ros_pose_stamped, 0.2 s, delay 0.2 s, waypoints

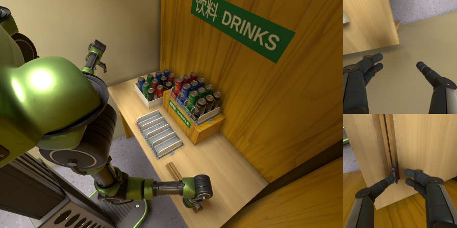R 324 -471 90, 36 -10 -93, 89 -26 38, 21, tips 0 -20 145, 12 18 146, -12 19 146. L 516 601 212, 19 18 -97, -82 58 -5, 72, tips 0 45 146, 12 -44 146, -12 -44 147. Base. Camera 45 -471 1010, 52 38 -77, 65 -76 6
right_pose: {position: {x: 0.3238, y: -0.4712, z: 0.0897}, orientation: {x: 0.786, y: 0.588, z: 0.118, w: 0.151}}
right_gripper: {position: 0.0211}
right_thumb: {thumb_x: 0.0000, thumb_y: -0.0196, thumb_z: 0.1450}
right_index: {index_x: 0.0115, index_y: 0.0185, index_z: 0.1463}
right_middle: {middle_x: -0.0115, middle_y: 0.0189, middle_z: 0.1464}
left_pose: {position: {x: 0.5156, y: 0.6006, z: 0.2121}, orientation: {x: -0.459, y: 0.878, z: 0.037, w: 0.126}}
left_gripper: {position: 0.0725}
left_thumb: {thumb_x: 0.0000, thumb_y: 0.0454, thumb_z: 0.1457}
left_index: {index_x: 0.0115, index_y: -0.0442, index_z: 0.1464}
left_middle: {middle_x: -0.0115, middle_y: -0.0442, middle_z: 0.1466}
base: {forward: 0.0000, left: 0.0000, turn_left: 0.000}

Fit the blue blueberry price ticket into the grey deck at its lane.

right_pose: {position: {x: 0.3208, y: -0.4849, z: 0.0749}, orientation: {x: 0.787, y: 0.587, z: 0.115, w: 0.151}}
right_gripper: {position: 0.0209}
right_thumb: {thumb_x: 0.0000, thumb_y: -0.0197, thumb_z: 0.1449}
right_index: {index_x: 0.0115, index_y: 0.0181, index_z: 0.1463}
right_middle: {middle_x: -0.0115, middle_y: 0.0190, middle_z: 0.1463}
left_pose: {position: {x: 0.5153, y: 0.6012, z: 0.2118}, orientation: {x: -0.459, y: 0.879, z: 0.038, w: 0.125}}
left_gripper: {position: 0.0726}
left_thumb: {thumb_x: 0.0000, thumb_y: 0.0452, thumb_z: 0.1455}
left_index: {index_x: 0.0115, index_y: -0.0442, index_z: 0.1463}
left_middle: {middle_x: -0.0115, middle_y: -0.0441, middle_z: 0.1463}
base: {forward: 0.0003, left: 0.0000, turn_left: 0.000}
